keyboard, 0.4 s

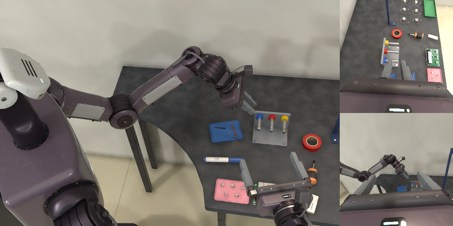R 140 837 482, -17 7 98, 98 9 16, 110. L 152 1056 815, 59 80 -11, -20 1 -98, 22. Camera 2042, -8 79 61, 99 11 0

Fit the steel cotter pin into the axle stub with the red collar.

L> a6 r9 w2
